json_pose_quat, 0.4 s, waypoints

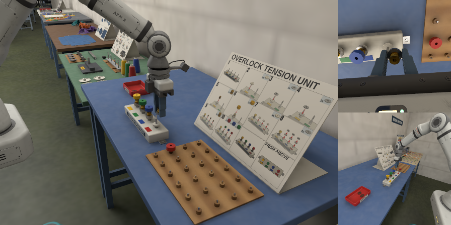R 539 -314 104, -1 0 -100, -19 -98 0, 27. Camera 79 -982 497, 54 72 -44, 80 -60 -1
{"arm": {"position": [0.539, -0.314, 0.104], "rotation": [0.002, -0.995, 0.095, 0.003], "gripper": 0.027}}

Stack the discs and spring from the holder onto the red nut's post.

{"arm": {"position": [0.535, -0.295, 0.096], "rotation": [0.004, -0.995, 0.095, 0.005], "gripper": 0.022}}
